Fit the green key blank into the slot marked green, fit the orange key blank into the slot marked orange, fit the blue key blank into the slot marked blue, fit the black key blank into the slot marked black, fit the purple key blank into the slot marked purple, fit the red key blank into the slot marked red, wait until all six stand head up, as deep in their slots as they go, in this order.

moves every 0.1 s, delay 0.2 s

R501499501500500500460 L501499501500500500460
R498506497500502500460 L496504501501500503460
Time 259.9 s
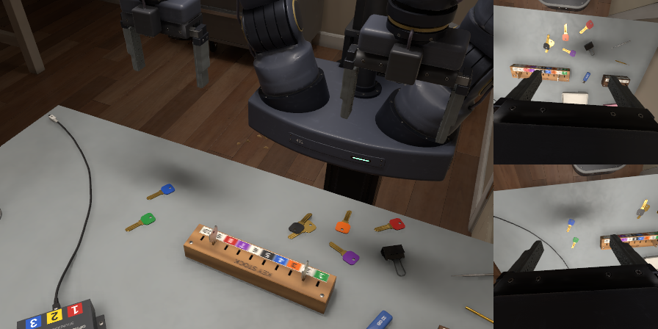C542 R468594408500600500590500456110e484527485 L546589367500600500590500456110e609527412

R493517490500505500460 L487511501504500508460
R487530482500508500500 L476521502507500514460
R483540475500511500500 L467529502509500520460
R480546472499513500460 L462533503511500524460
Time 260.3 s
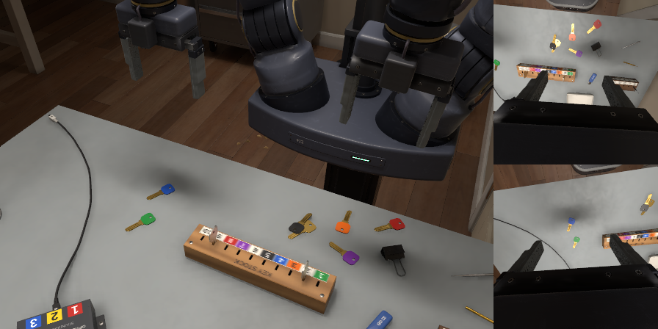C542 R467597406500600500588500453110e483527482 L543591367495600503590506456090e609528412

R480548471499514501460 L460534503512500525460
R479548471499514501460 L460533503512500525467
R479550470499514500460 L461532502511500525500
R480550472499513500460 L468525502509499521500
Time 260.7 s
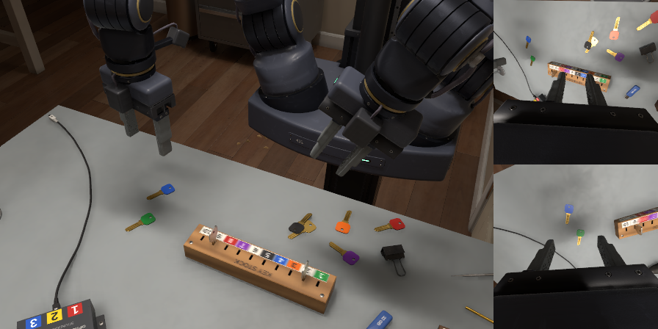C542 R458617394500600501578500437070e479532465 L527605368464591519582541460033e607531404

R483549476500511501469 L478517501506499515500
R489541485499508501500 L488509502503500509500
R495533492499505500500
R498519497
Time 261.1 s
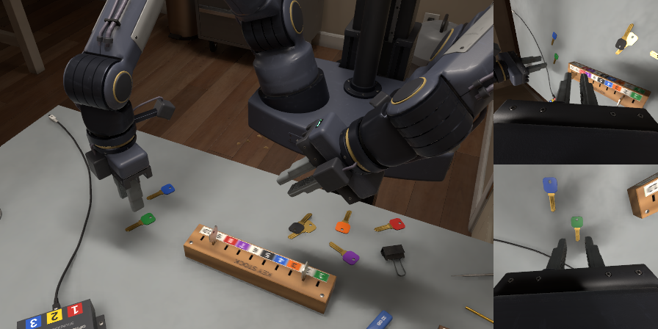C542 R449641381500600501564501423029e474542446 L512617368438572531565569468014e605538392

R499507500
R500501501
hold
hold
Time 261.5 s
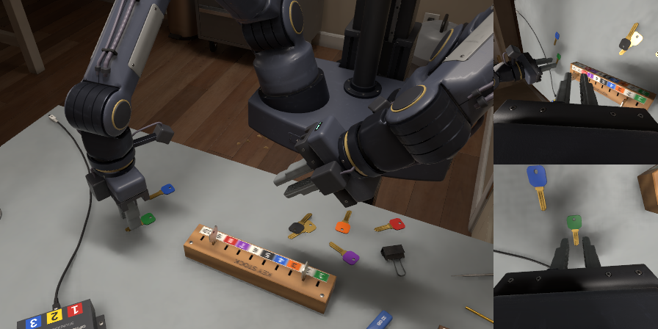C542 R448649380501600500561500421022e472547441 L512617369437571531564570469014e606539391

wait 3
R501498501
L501499502
hold
R501499501
hold
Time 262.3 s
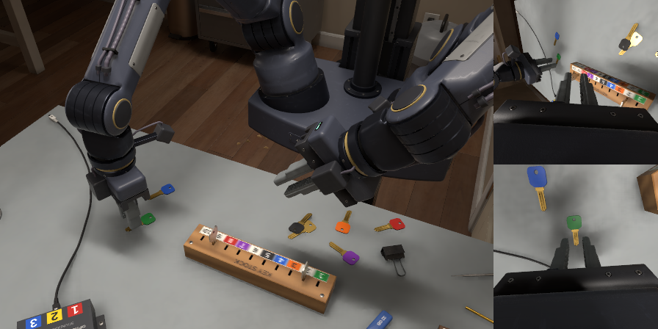C542 R448648380500600500561500421022e472547442 L512617369437571531564570469014e606538391

hold
R500501501
R500503501
R500505501
R501505500
R501505500
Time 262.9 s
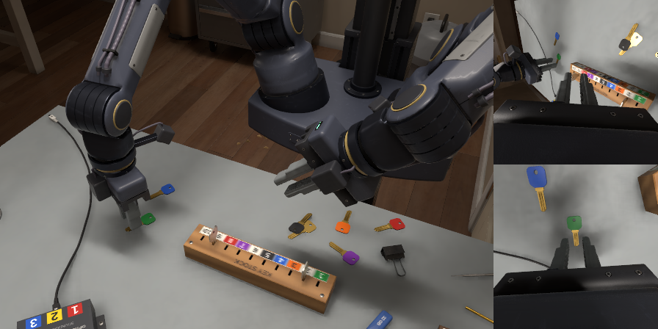C542 R448649380500600500561500421022e472547441 L512617369437571531564570468014e606538391

R500504501
R500505501
R501505501
R501505501
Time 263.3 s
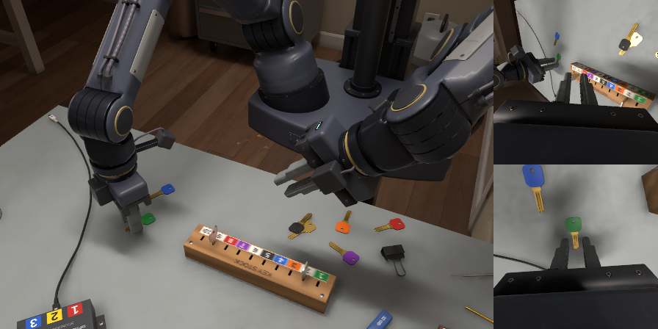C542 R448651380500600500561500421022e471548440 L512617369437571531564570469014e606538391

R500505501
R500499501
hold
hold
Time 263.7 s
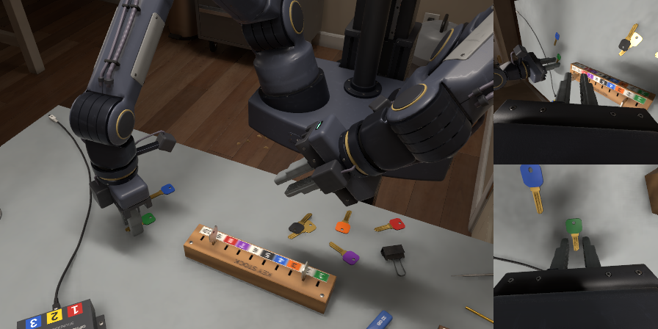C542 R448653380500600500561500421022e471549440 L512617369437571531564570468014e606538391

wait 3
R501499500500500500478
R501500500
hold
hold
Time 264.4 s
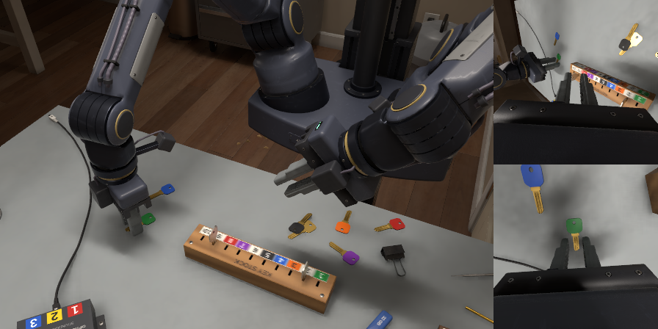C542 R448653380500600500561500421022e471549440 L512617369437571531564570469014e606538391

hold
hold
hold
hold
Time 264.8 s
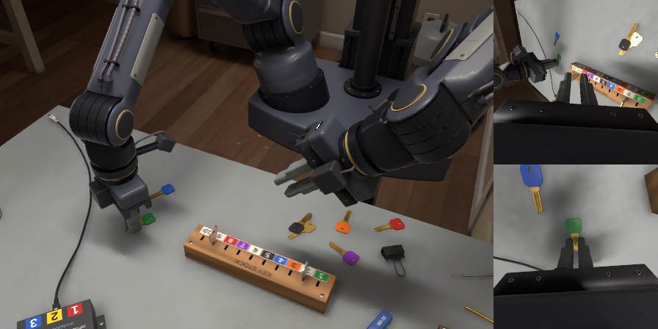C542 R448653380500600500561500421007e471549440 L512617369437571531564570468014e606538391

R500489501
R500476501
R501460501
R505453501499502499500
R520458499497510493500
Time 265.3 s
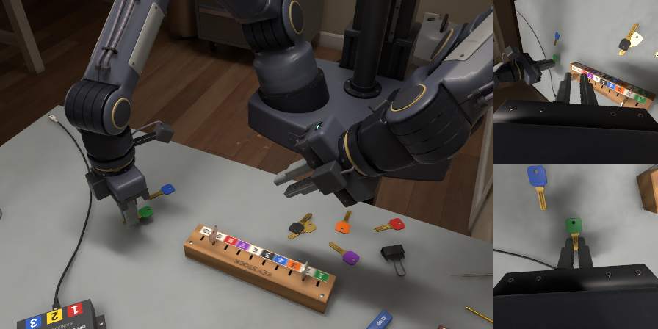C542 R448646380500600500561500421007e472547442 L512617369437571531564570469014e606538391

R535468496496519487500
R545481495496525482500
R550491495497528480500
R551495495498528478500
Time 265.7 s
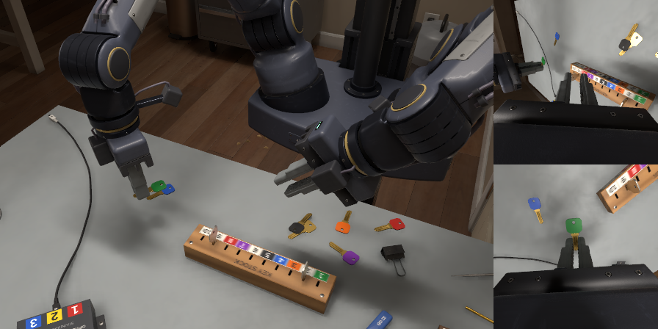C542 R458630378513599494544489411007e475540449 L512617369437571531564570468014e606538391

R550495495499527478500
R550495495502527476500
R549494495503525476500
R547494496505523476500
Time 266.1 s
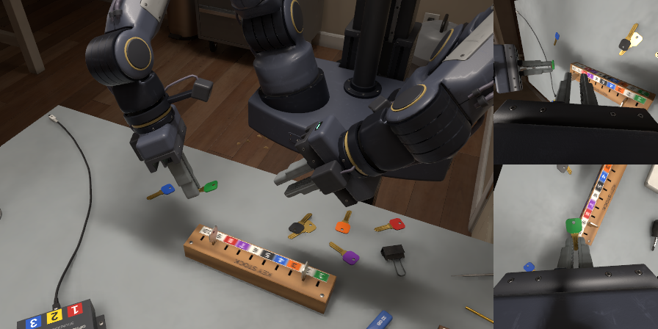C542 R480627376538590481499480402007e476537453 L512617369437571531564570468014e606538391

R543495497506520477500
R534496497505516482500
R522497498503510488500
R512498500501505493500
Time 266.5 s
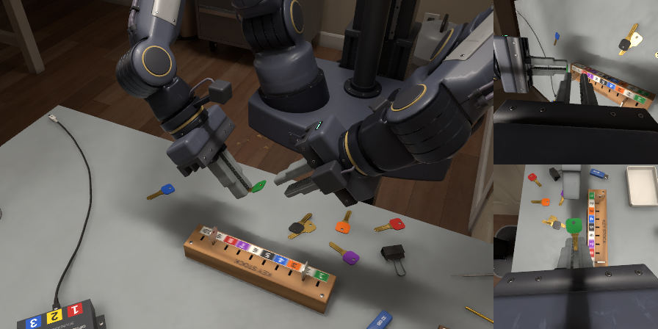C542 R498625374558577472465493407007e475537455 L512617369437571531564570468014e606538391

hold
R500500501500500500500
hold
L500500501
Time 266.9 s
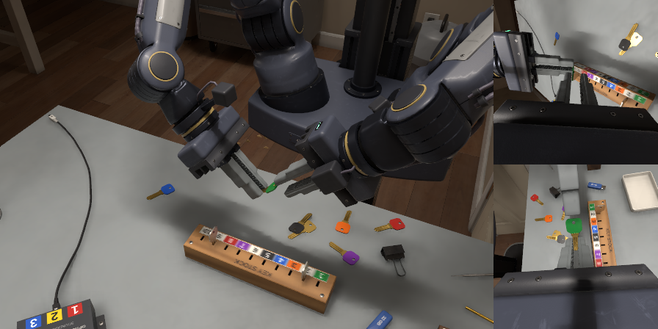C542 R504625373564570469456500410007e475537455 L512617369437571531564570469014e606538391

L496503503
L491506506
L489507507
L491505505500500500486
L495503504
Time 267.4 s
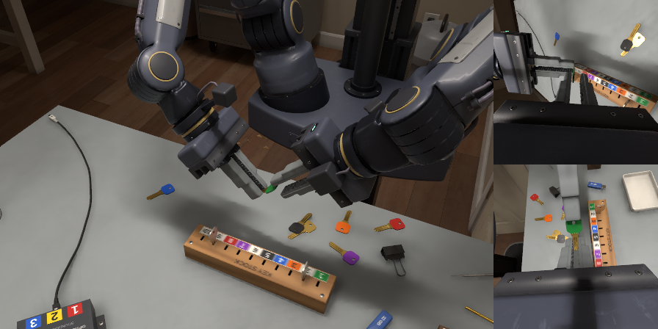C542 R504625373564571469456500410007e475538455 L510619370437571531564570468014e604539390

hold
L500500501
hold
hold
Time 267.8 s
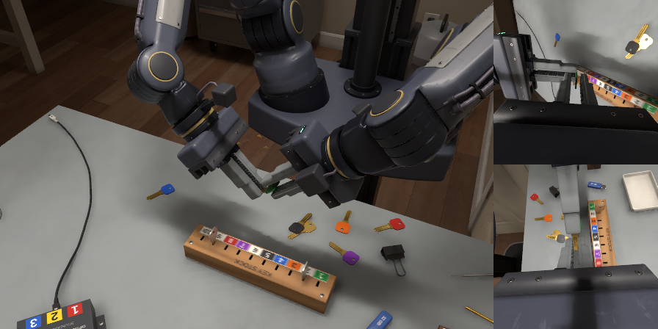C542 R504625373564571469456500410007e475538455 L507621371437571531564570469014e602540389

hold
hold
hold
R501499501500500500515
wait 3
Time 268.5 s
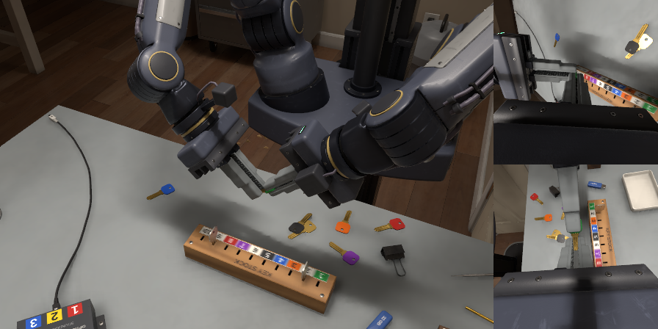C542 R504625373563571469456500410007e475537455 L507621371437571531564570468001e602540389

hold
hold
R500497503498498502500
R499492507496493507500
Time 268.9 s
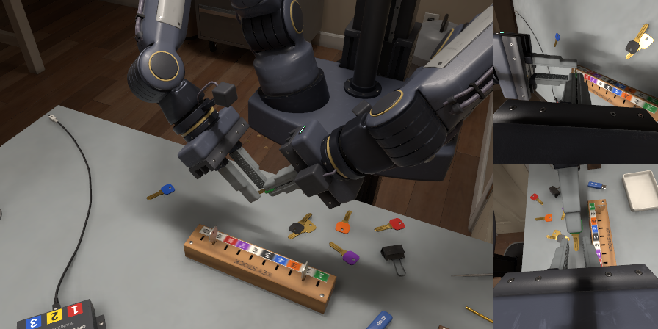C542 R504625373563571469456500410022e475537455 L507621371437571531564570468001e602540389

R508495511493485514500 L504500496498500496500
R523505511490477521500 L510502487495500489500
R533513510489471525500 L515505479491500483500
R536514509489468526500 L520507472488500477500
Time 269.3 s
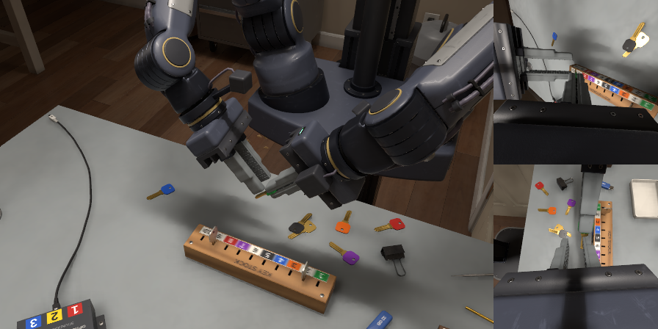C542 R506624376557578473472487405022e477535457 L508621370440575529567567467001e602540390

R538514510491466525500 L524506467487500473500
R536514510494465523500 L525504466487500472500
R536514511496464523500 L524508467487500473500
R536514511498463522500 L521514470488500476500
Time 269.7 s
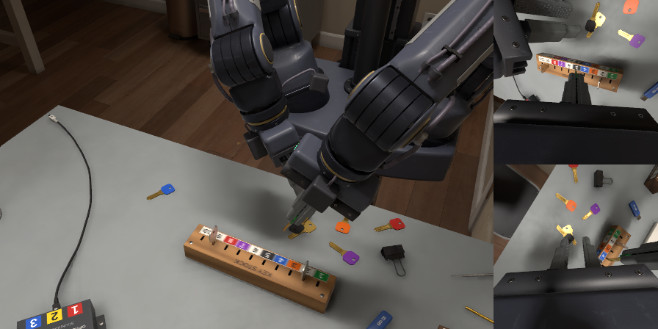C542 R522630380535592483527473408022e487532454 L517624357470594515584534458001e593538393

R535516510501464520500 L515519479491500483500
R534521510503465518500 L507523491495500491500
R527524508504472514500 L503519498
R515524505503484508500 L501508501
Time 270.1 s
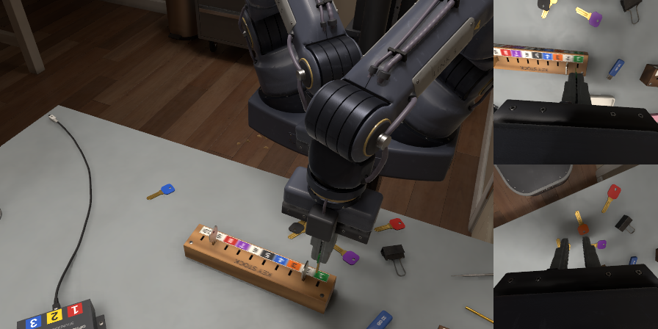C542 R537637384510599495578489439022e502533446 L524630345499600500590501456001e580541393

R507518503501493503500
R502508501500498500500
R500501501
hold
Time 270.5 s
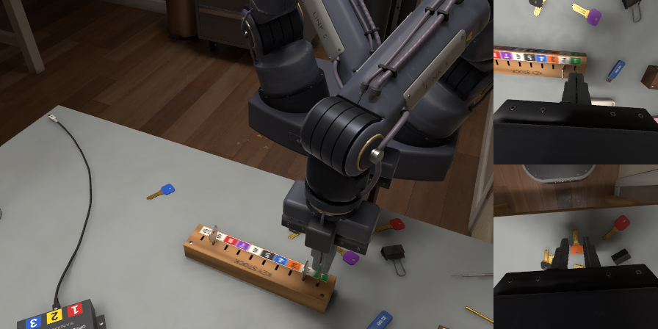C542 R543646385500600500591500458022e512537437 L525634345500600500590500456001e578542393

hold
L500500501
L500502501
L500504501
L500504501
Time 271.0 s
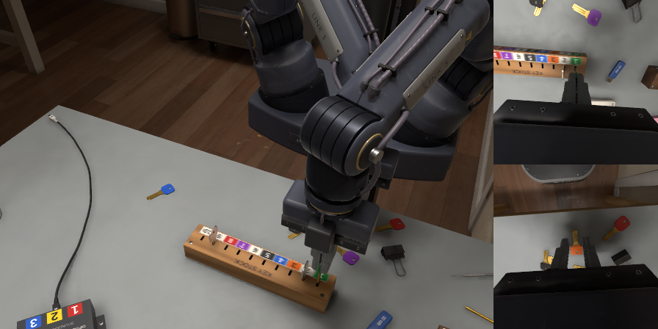C542 R543646385500600500591500458022e512537437 L525634345500600500590500456001e578542393

L500504501
L500505501
L500505501
L500504501
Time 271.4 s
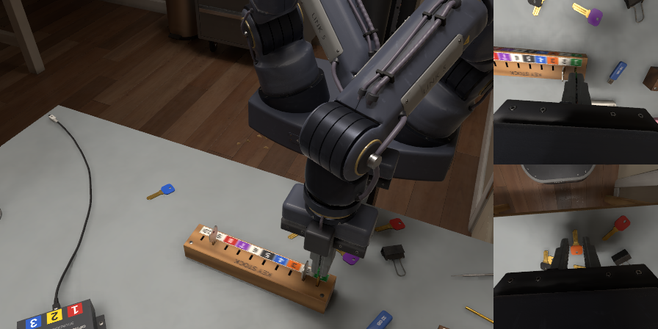C542 R543646385500600500590500457022e512537437 L525636345500600500590500455001e577543392

L500504501
L500504501
L500505501
L500505501
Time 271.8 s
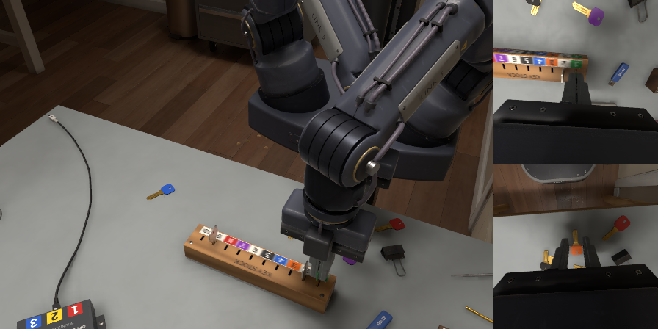C542 R543646385500600500590500457022e512537437 L525639345500600500590500456001e577543391

L500504501
L500504501
L500504501
hold
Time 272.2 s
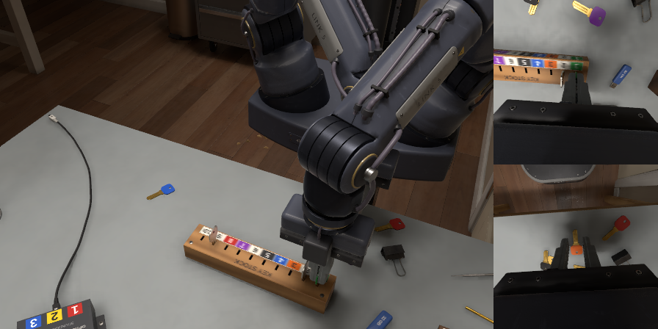C542 R543646385500600500590500457022e512537437 L525641345500600500590500456001e576544391

hold
R500507500 L500502501500500500514
R499514500 L500500501500500500513
R499515501
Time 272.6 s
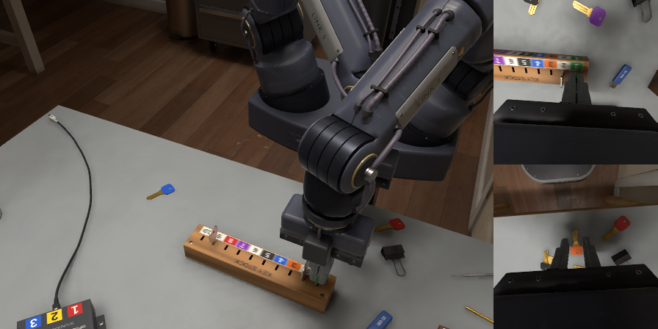C542 R543647385500600500591500457022e512538437 L525641345500600500590500456001e576544391

R500511502500500500478
R500506501
R500503501
hold
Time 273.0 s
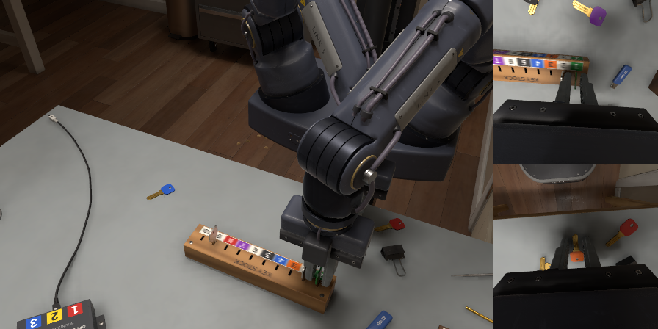C542 R543653385500600500590500457022e513540434 L525641345500600500590500456014e576544391

hold
hold
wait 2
R500487501 L500488501
R500473501499498499500 L501476502500500501500
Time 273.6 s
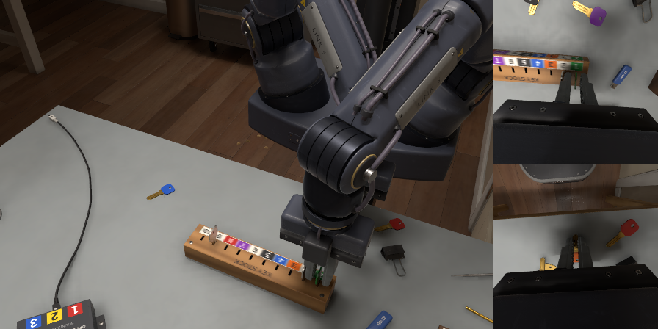C542 R543653385500600500590500457007e513540433 L525641345500600500590500456014e576544391

R498462499496488495500 L505468510503500506500
R494462497493476490500 L509468519506500512500
R491471495490468487500 L513474526509500518500
R491482494487465486500 L515483532511500522500
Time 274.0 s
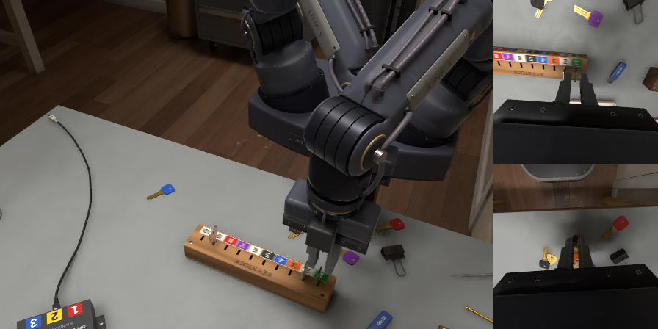C542 R543643385503600498593496464007e509536439 L525633347496600501590504456014e581541393

R491487493484463487500 L517486533512500524500
R491488494481464488500 L517485533511500523500
R490488494478464489500 L517485533511500523500
R490487494476465490500 L516485531511500522500
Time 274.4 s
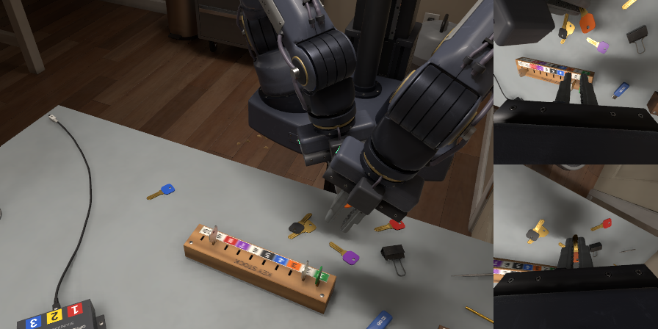C542 R539633382527595487595476517007e489535446 L532624359467593516583537459014e603534398

R490487494474467491500 L513488524509500518500
R490488494473470493500e451529511 L508492516506500512500
R491489496476475494500e457530509 L503496509503501506500
R493491497480481496500e467526507
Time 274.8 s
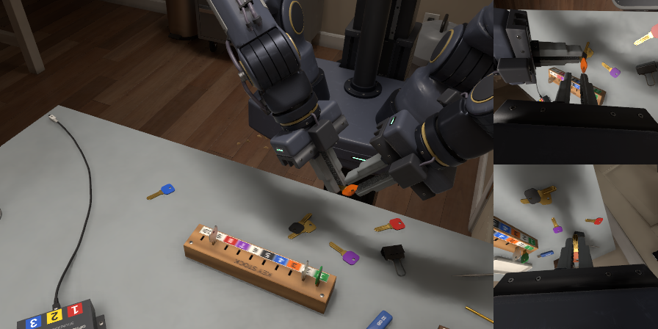C542 R535628379550583475568480570007e469542452 L539618371440575528567566467014e618532404

R496495498488489498500e481516504
R499498500 L501500501
hold
hold
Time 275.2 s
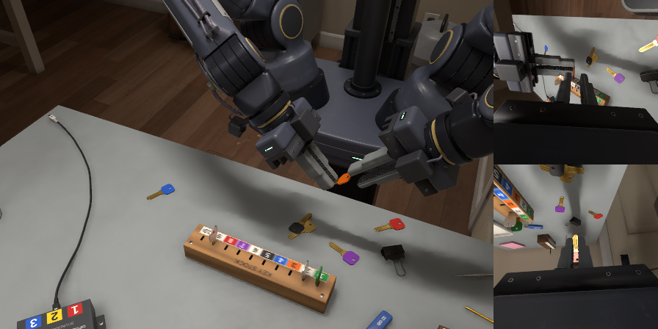C542 R532625377563571469545499589007e455552456 L539617373436571531563571468014e620532405

hold
hold
R500500501
R500501501
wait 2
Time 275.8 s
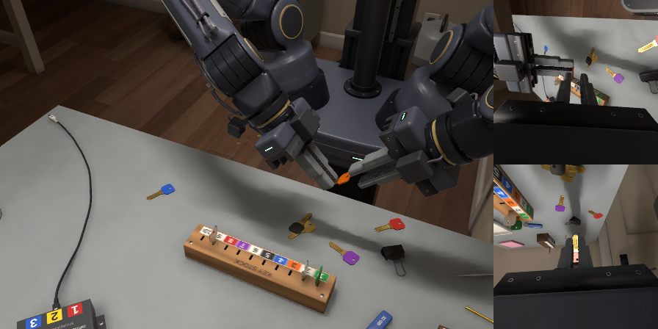C542 R532624377563571469544500590007e455552456 L540617373437571531563571468014e620532405

hold
L495503503
L490507506
L489508506
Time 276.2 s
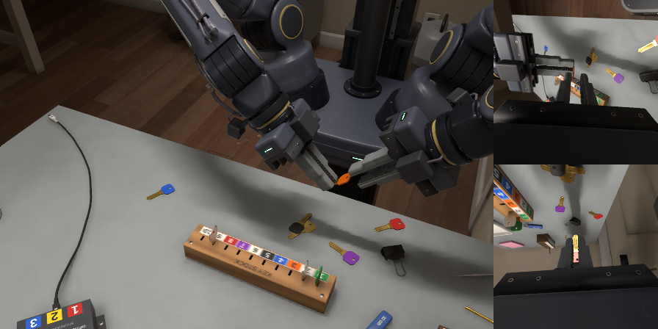C542 R532625377563571469544500590007e455553456 L540617373437571531563571468014e620532405

L491507505500500500486
L495505504
L498502502
hold
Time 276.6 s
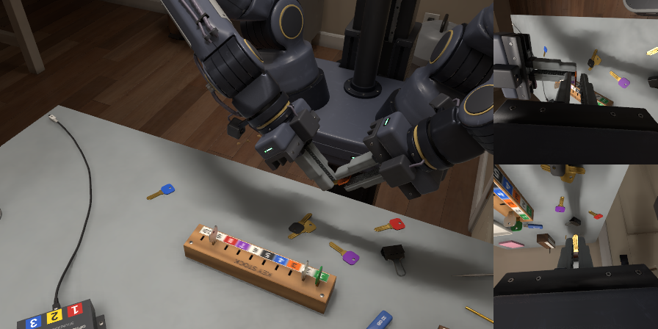C542 R532625377563571469544500590007e455553456 L535621375437571531563571468014e618533402

hold
hold
hold
hold
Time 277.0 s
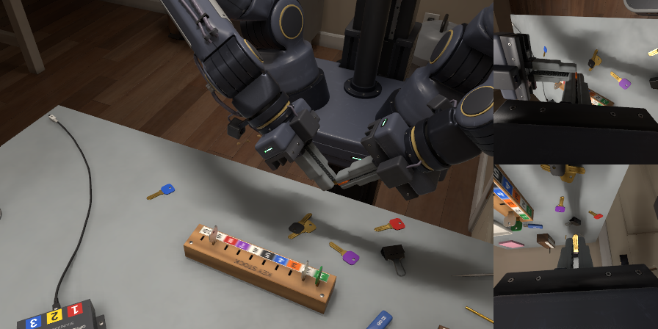C542 R532625377563571469544500590007e455553456 L535621376436571531563571468001e617533402

hold
R500499501500500500515
hold
hold
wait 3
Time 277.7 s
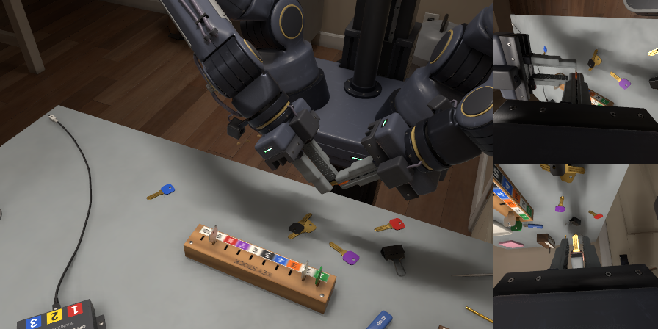C542 R532625377563571469544500590022e455553456 L535621376437571531563571468001e617533402

R495497503501501500500 L497500498499500497500
R487491507503503500500 L493501492496500493500
R475492510509509501500 L487503485494500487500
R463501512519518501500 L482504479491500481500
R455508512525526502500 L478505474489500478500
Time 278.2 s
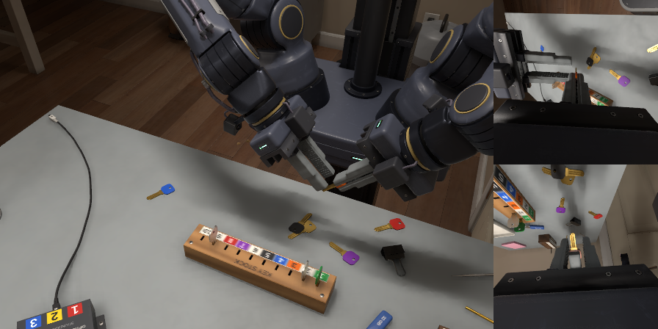C542 R529623378563572469546498589022e454551459 L533622374440575529567566466001e615533401

R453511513526530503500 L477505471488500477500
R453511513526532504500 L478504470488500476500
R453511514524533505500 L478503471488499476500
R453512514522534506500 L481508474489499479500
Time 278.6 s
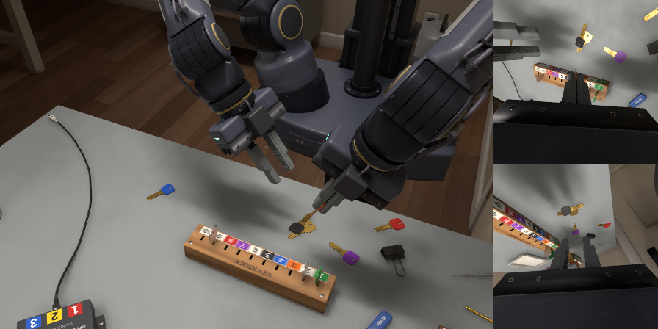C542 R511625384551582475574474562022e460544466 L524624363467593517583537458001e599535397

R452511513521535507500 L485516480491500484500
R453511513519536507500 L492520488495500490500
R453511513517536508500 L498520495498500496500
R453510513515537509500 L501515499
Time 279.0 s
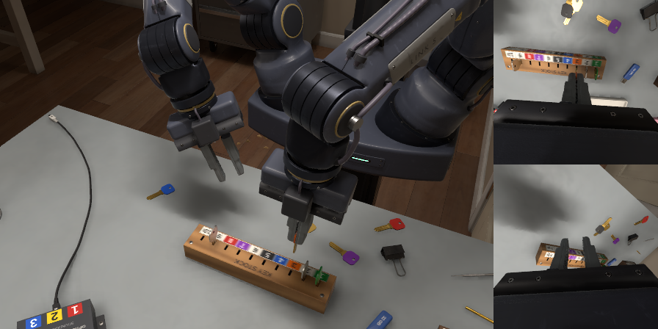C542 R489631389533593483594467507022e466539468 L516628351496600502590504456001e576541395

R453510513514538511500 L501507501
R455513513511536511500
R458519512509534511500
R468523509506527509500
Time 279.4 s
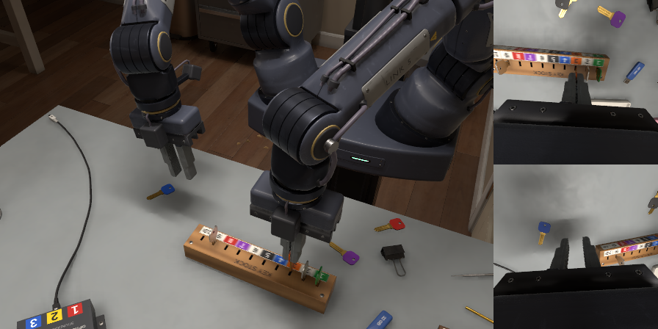C542 R471635394517598491587481455022e469537466 L515634350500600500590500456001e572544394

R484522505503514505500e494508487
R494516503501505502500
R499508502
R501501500
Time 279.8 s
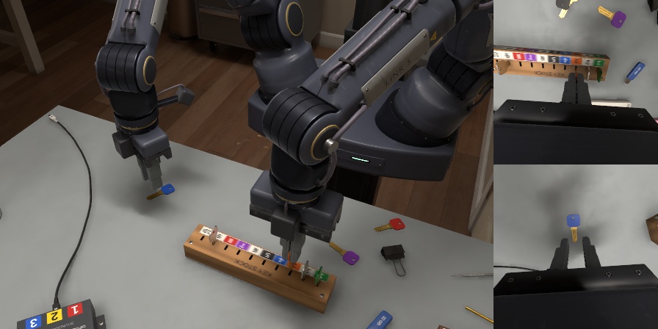C542 R455645399501600500560499420022e468539460 L515634350500600500590500456001e572544394

hold
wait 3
R502498500
hold
hold
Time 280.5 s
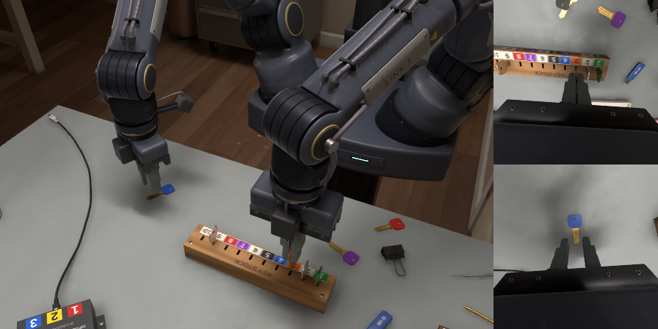C542 R454647399500600500559500419022e467540460 L515634350500600500590500456001e572544394

hold
L501501500
L501503500
L501504500
L501504500
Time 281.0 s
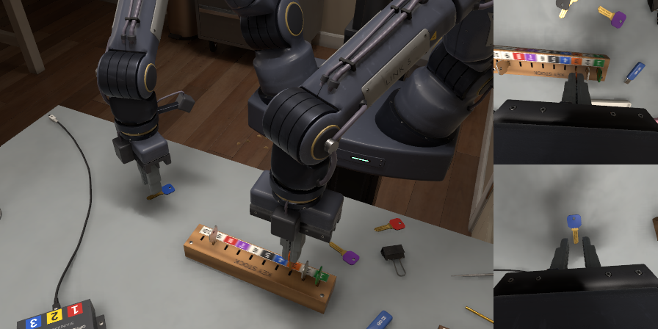C542 R454646399500600500559500419022e468540460 L515634350500600500590500456001e572544394

L501504500
L501504501
L501504501
L501505501
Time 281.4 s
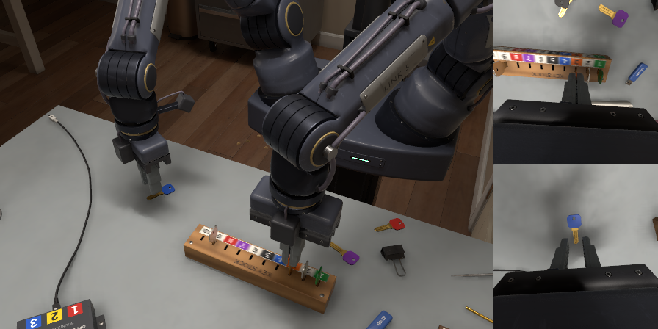C542 R454646399501600500559500419022e468540460 L515637350500600500590500456001e571545393

L501505500
L501504500
L501504500
L501505501
